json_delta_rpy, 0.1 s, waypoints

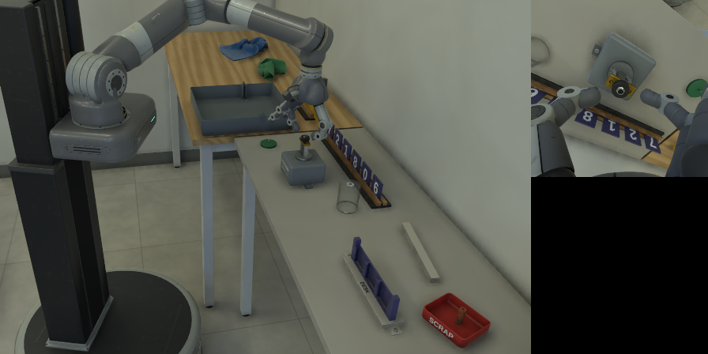R 596 162 148, 1 -1 -100, -73 68 -1, 52, tips 0 -36 162, 30 119 162, 0 39 168, -30 120 161. Base. Camera 590 -1248 829, -6 86 -51, 99 10 4

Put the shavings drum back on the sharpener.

{"arm": {"position": {"x": 7.9, "y": -13.8, "z": 22.2}, "rotation": {"roll": -4.4, "pitch": -0.5, "yaw": 10.9}, "grip": 0.50, "thumb": {"thumb_x": 0.0, "thumb_y": -14.6, "thumb_z": 13.5}, "index": {"index_x": 0.0, "index_y": 6.9, "index_z": -6.3}, "middle": {"middle_x": 0.0, "middle_y": 11.1, "middle_z": 9.6}, "ring": {"ring_x": 0.0, "ring_y": 4.7, "ring_z": -3.7}}, "base": {"forward": 0.2, "left": 0.0, "turn_left": 0.0}}
